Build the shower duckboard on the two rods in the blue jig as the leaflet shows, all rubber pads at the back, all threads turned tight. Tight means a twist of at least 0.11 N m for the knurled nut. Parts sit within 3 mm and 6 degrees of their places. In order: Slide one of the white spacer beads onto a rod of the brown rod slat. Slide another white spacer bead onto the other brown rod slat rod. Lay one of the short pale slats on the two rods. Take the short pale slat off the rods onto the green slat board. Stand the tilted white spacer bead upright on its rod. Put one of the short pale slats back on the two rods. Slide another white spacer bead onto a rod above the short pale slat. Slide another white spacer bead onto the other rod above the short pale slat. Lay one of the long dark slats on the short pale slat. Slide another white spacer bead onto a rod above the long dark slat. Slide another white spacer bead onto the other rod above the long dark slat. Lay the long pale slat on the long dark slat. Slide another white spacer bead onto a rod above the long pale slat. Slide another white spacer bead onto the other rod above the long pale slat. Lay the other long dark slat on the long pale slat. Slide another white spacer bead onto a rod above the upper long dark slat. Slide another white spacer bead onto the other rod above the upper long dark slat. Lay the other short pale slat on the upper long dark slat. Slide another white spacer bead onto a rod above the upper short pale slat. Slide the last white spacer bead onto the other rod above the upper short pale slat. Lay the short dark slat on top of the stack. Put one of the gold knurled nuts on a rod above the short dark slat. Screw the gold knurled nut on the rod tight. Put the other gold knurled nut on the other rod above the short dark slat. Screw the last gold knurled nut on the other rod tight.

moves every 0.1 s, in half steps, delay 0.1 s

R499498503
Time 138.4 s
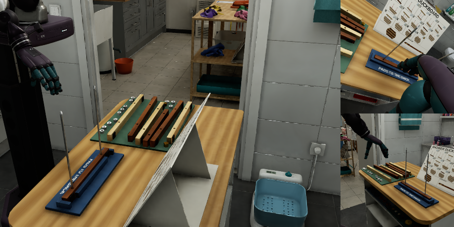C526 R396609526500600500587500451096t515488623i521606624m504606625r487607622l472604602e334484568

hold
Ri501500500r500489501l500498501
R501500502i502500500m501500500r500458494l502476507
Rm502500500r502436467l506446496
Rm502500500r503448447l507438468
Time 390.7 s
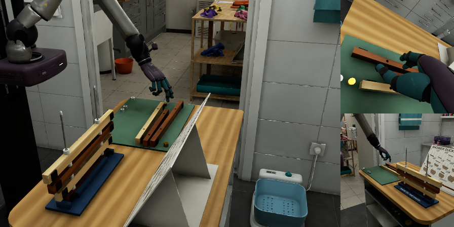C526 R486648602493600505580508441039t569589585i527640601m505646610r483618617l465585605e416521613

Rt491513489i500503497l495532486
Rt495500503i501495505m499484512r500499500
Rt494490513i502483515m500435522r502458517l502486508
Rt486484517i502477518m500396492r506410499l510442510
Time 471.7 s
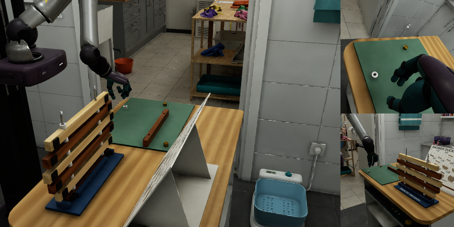C526 R448652605494599509587501549026t515526624i524568625m506568626r490540566l479539560e416531635

R516548554502486499500
R508538527501492497500
R501522508
hold
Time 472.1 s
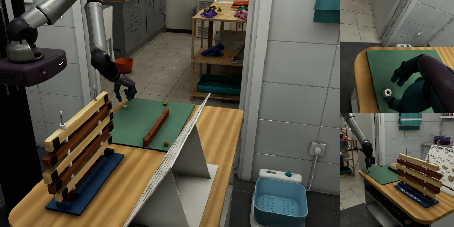C526 R450659612493599509584500555026t515526624i524568625m506568626r490540566l479539560e419538639

R497502499500500500500
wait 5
R497498497
hold
hold
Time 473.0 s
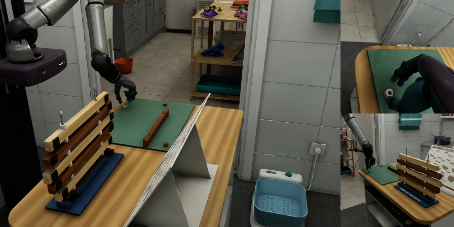C526 R450660612493599509583500555026t515526624i524568625m506568626r490540566l479539560e419538639

hold
R499490496500504500500
R497480497500508500500
R497466499500516500500
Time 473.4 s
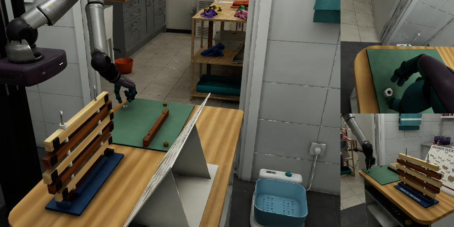C526 R450659612494599509585501553026t515526624i524568625m506568626r490540566l479539560e418537638

R497458499502524499500
R497458499500532500500
R497466499500536500500
R496480500500538500500
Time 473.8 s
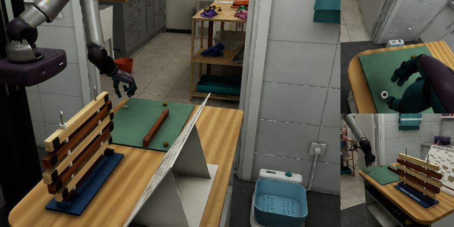C526 R450652612495599511593500537026t515526624i524568625m506568626r490540566l479539560e411529639

R497492499500540500500
R495504498500540500500
R497508497499540498500
R495512498499538498500
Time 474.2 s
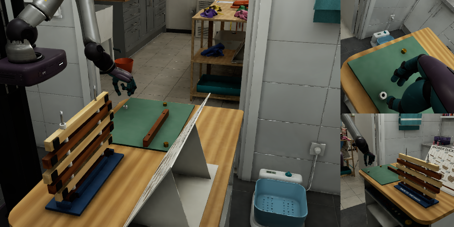C526 R450652612499599512600500510026t515526624i524568625m506568626r490540566l479539560e406527643

R497514499499536498500
R497524499500532500500
R497534499500526500500
R497534499500516500500
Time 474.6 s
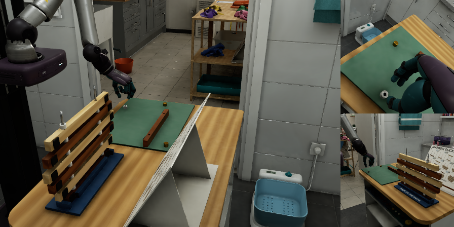C526 R450656612501599512600500492026t515526624i524568625m506568626r490540566l479539560e405531649

R497530499
R497518499
hold
R497502499
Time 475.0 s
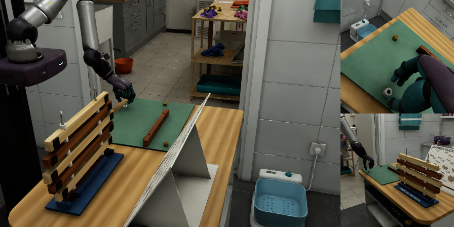C526 R450660612501599512599500489026t515526624i524568625m506568626r490540566l479539560e406536651

hold
hold
hold
R499504498
R500512500
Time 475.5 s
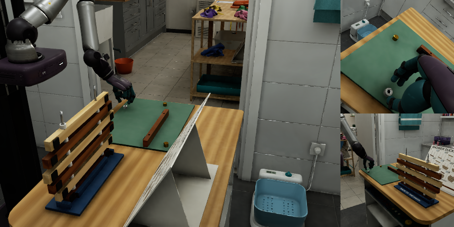C526 R450660612501599512599500489026t515526624i524568625m506568626r490540566l479539560e407537652

R498522501
R498528501
R498528501
R500522500498502501500
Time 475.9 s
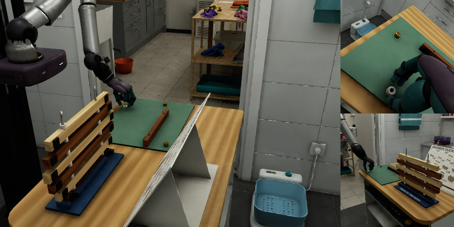C526 R450665612501599512599500489026t515526624i524568625m506568626r490540566l479539560e409542654

R498512501
hold
hold
Rt500504500i500495500m500495500
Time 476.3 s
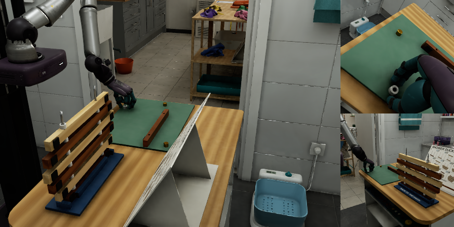C526 R450667612501599511599500488027t515526624i524568625m506568625r490540566l479539560e409544655

hold
Rt500504500i500495500m500494500
Rt500504500i500494500m500494500
Ri500495500m500494500
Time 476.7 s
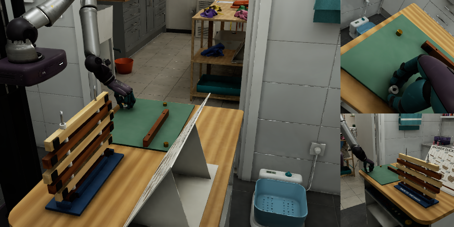C526 R450667612501599511599500488017t515531624i524562626m506563626r490540566l479539560e409544655

Rt500503500i500495500m500494499
Rt500504500m500495499
Rt500502499m500498499
Rt501507498i499497498m500496498r500500499l500501499
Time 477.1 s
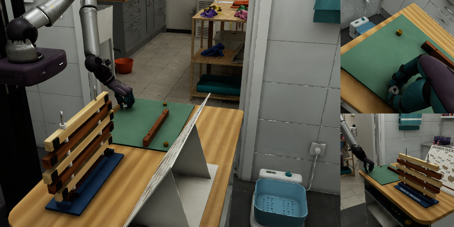C526 R450667612501599511599500488011t515532625i524558626m506560626r490540566l479539560e408544655

Rt501512496i499494497m500494497r500500497l501500497
Rt501514496m500493497
Ri499494498r500500497l501501497
Rr500500497l501500497
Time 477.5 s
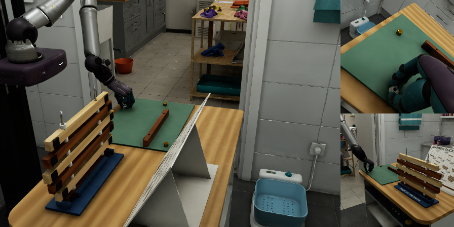C526 R450667612501599511599500488008t515534624i524557625m507559625r491540563l479539557e409544655

hold
Rr500500497l500500498
hold
R499496498r499500497l500500498
R499486498
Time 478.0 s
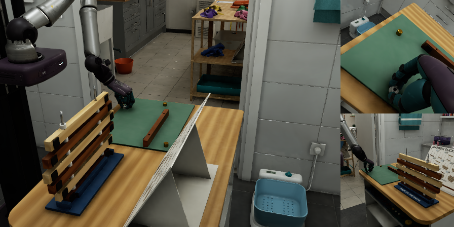C526 R450667612501599511599500488008t515534624i524557625m507559625r491540559l479540554e409544655

R499470498r500501498l500501498
R497444497
R495422493
R493410470501506497500r499501499l500501499e461400446
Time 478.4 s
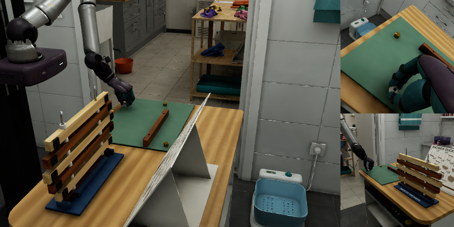C526 R450660612501599511599500488008t515534624i524557625m507559625r491541557l479540552e404534652

R492410445502512499500
R490420416500516500500
R488428398500520500500r500502499l500501500
R484434389500522500500
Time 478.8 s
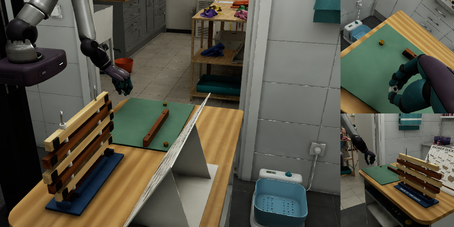C526 R449643599503599511598500479008t515534624i524557625m507559625r490542556l478541551e400518638

R483436385500524500500e477434404
R485436384500524500500e467436401
R485434384500524500500
R485434384500524500500
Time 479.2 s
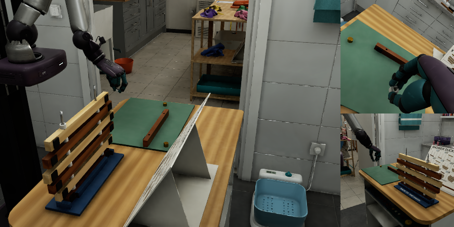C526 R447633581504599511594500466008t515534624i524557625m507559625r490543556l478542551e395506620

R485434384500524500500
R485434384500524500500
R485434386500524500500
R485434386498522501500
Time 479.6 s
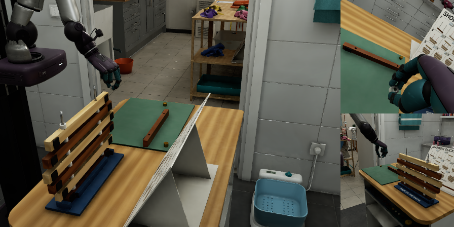C526 R444620557506599511587500451008t515534624i524557625m507559625r490543556l478542551e384499606

R485436386498522501500
R485436384498524501500e498498490
R485436384500524500500e517504500
R485436386500524500500e530510501
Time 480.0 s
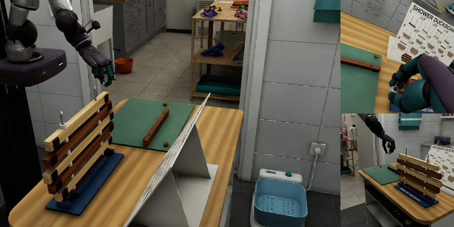C526 R442609539507599509580500440008t515534624i524557625m507559625r490543556l478542551e382498602

R485436386500524500500e540514498
R483436387500524500500e548518493
R484438389500522500500e555522486
R485448397500520500500
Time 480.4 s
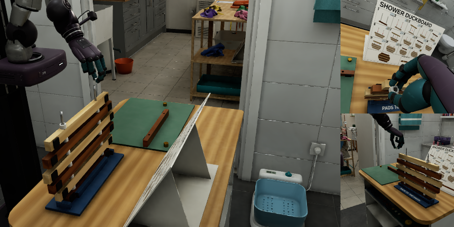C526 R440598518509599508570500429008t515534624i524557625m507559625r490543556l478542551e390501601

R489464412500518500500
R491488441500512500500
R494506468500508500500
R495512487
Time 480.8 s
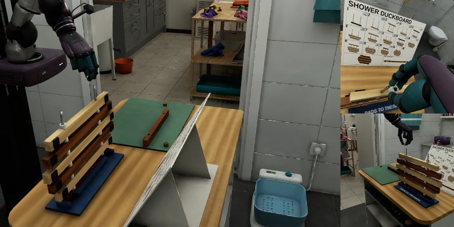C526 R439592503509599508563500422008t515534624i524557625m507559625r490543556l478542551e397504596

hold
R497502499
hold
hold
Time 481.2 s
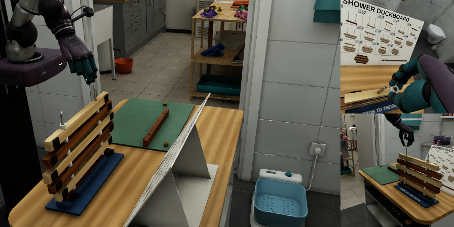C526 R438594502509599508562500421008t515534624i524557625m507559625r490543556l478542551e398504596

R508502505
R519504510
R519506510
R511508507
R503510503499500498500
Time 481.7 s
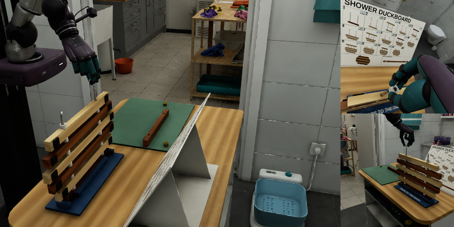C526 R442595504509599507562500421008t515534624i524557625m507559625r490543556l478542551e399505596

R498514501
R498520501
R496528500
R498542501
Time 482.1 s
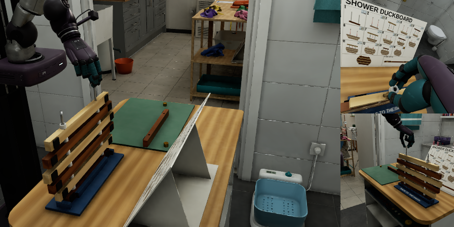C526 R442598504510599507562499421008t515534624i524557625m507559625r490543556l478542551e400505595

R498556501e522514479
R498552501
R496540500
R496520500
